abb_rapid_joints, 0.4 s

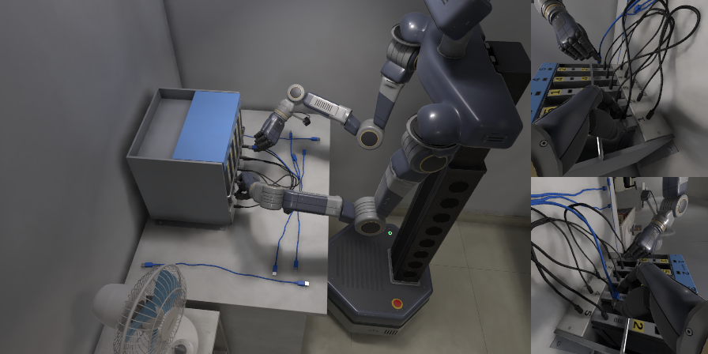R joints -45 24 62 90 33 -79 -127, 555 -91 148, 71 7 -70, -4 100 5, 2, tips 14 35 124, 16 59 126, 7 44 67, -10 42 59, -22 41 54. L joints 10 22 -8 77 48 -64 -115, 596 114 122, 69 -3 -72, 3 100 -2, 0, tips 17 -38 124, 18 -59 125, 7 -45 63, -10 -43 56, -22 -42 51. Torso joints 631. Base. Camera 391 948 1234, 8 -63 -77, -99 -11 -2
T_ROB_R: MoveAbsJ [-44.5,24.3,61.6,89.5,32.7,-78.8,-126.5], vmax, fine, tool0;
T_ROB_R: g_MoveTo 2.1;
T_ROB_R: Set_thumb [13.9,34.6,124.0];
T_ROB_R: Set_index [15.5,59.3,126.1];
T_ROB_R: Set_middle [6.8,43.9,66.9];
T_ROB_R: Set_ring [-9.9,41.5,59.2];
T_ROB_R: Set_little [-21.6,40.6,53.6];
T_ROB_L: MoveAbsJ [9.6,21.9,-8.5,77.0,48.4,-64.4,-114.9], vmax, fine, tool0;
T_ROB_L: g_MoveTo 0.0;
T_ROB_L: Set_thumb [17.2,-37.7,123.7];
T_ROB_L: Set_index [17.6,-59.0,125.5];
T_ROB_L: Set_middle [6.8,-45.4,62.5];
T_ROB_L: Set_ring [-9.7,-42.9,55.7];
T_ROB_L: Set_little [-21.8,-41.6,50.9];
Set_torso [631.1];
Set_base [0.0,0.0,0.0];

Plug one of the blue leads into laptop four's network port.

T_ROB_R: MoveAbsJ [-44.6,24.1,61.7,89.7,32.8,-78.8,-126.5], vmax, fine, tool0;
T_ROB_R: g_MoveTo 0.0;
T_ROB_R: Set_thumb [13.7,40.5,122.5];
T_ROB_R: Set_index [16.6,53.1,124.0];
T_ROB_R: Set_middle [6.8,44.0,66.2];
T_ROB_R: Set_little [-20.9,40.5,53.1];
T_ROB_L: MoveAbsJ [9.5,19.5,-8.7,80.4,46.7,-64.1,-113.0], vmax, fine, tool0;
T_ROB_L: Set_thumb [16.3,-51.9,118.3];
T_ROB_L: Set_index [18.8,-43.7,119.9];
T_ROB_L: Set_ring [-9.8,-42.2,55.9];
T_ROB_L: Set_little [-21.5,-41.6,50.9];
Set_base [0.1,0.0,0.0];
